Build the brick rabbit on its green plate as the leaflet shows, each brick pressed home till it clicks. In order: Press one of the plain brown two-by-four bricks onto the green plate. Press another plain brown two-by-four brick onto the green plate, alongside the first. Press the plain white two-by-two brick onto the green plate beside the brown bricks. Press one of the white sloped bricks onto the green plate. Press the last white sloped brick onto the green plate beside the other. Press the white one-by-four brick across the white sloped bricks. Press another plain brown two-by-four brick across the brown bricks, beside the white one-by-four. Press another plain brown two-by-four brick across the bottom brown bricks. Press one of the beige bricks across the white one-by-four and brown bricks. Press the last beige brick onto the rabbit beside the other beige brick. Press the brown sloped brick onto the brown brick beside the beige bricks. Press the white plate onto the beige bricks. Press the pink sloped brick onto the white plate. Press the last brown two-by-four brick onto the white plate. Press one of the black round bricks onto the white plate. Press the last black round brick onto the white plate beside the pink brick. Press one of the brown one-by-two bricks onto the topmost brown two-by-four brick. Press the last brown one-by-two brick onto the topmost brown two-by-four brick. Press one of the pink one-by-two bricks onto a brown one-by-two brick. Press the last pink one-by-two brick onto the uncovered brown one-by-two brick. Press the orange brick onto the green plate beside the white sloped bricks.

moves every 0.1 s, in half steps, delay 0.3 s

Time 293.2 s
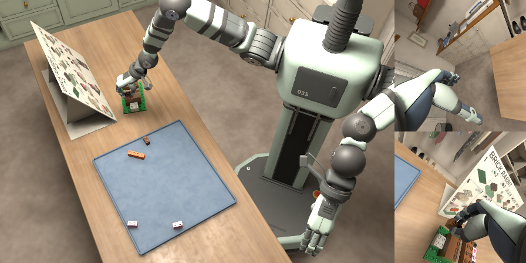C555 R430786496500600500400500494010t512526604i520548606m505550605r491536547e483677486 L564724336500600501541499591081t513510603i518411604m503411605r489410602e629652400

R492516534498494500500
R500514514
R502506504500500502500
R502500500
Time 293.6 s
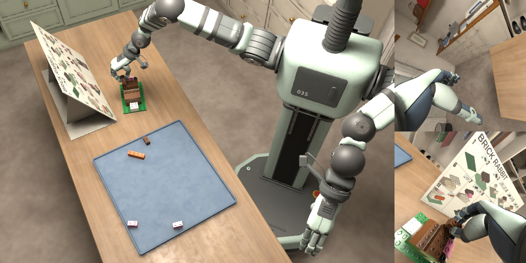C555 R424786515500600501402500481010t512526604i520548606m505550605r491536547e479687494 L564724337501600501541499591081t513510603i518411604m503411605r489410602e629652400

hold
hold
hold
hold
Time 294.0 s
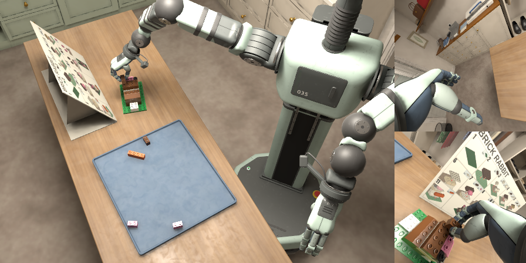C555 R423788517500600500402500480010t512526604i520548606m505550605r491536547e478689496 L564724336500600501541499591081t513510603i518411604m503411605r489410602e629652400

R502498500
R502498498
hold
Rt501518494r500501500
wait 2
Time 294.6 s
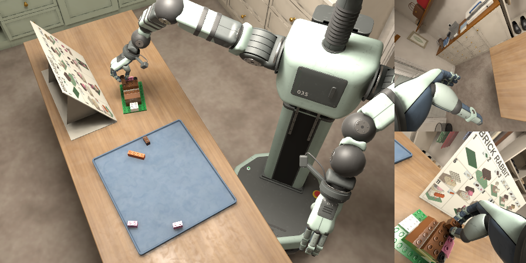C555 R423788517500600500402500480010t512526604i520548606m505550605r491536547e478689496 L564724336500600501541499591081t513510603i518411604m503411605r489410602e629652400

hold
hold
hold
hold
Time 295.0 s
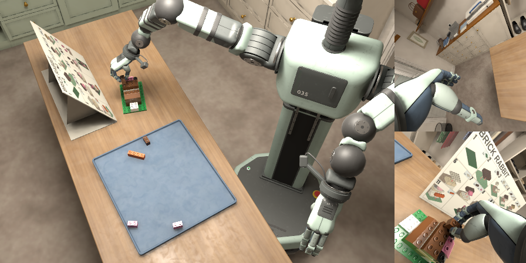C555 R423788517500600500402500480010t512526604i519548605m505550605r491537547e478689496 L564724336500600501541499591081t513510603i518411604m503411605r489410602e629652400

R504502502498504500500
R504508502498508500500
R504510500496512502500
R504510500496512502500
R504506500
R504504502
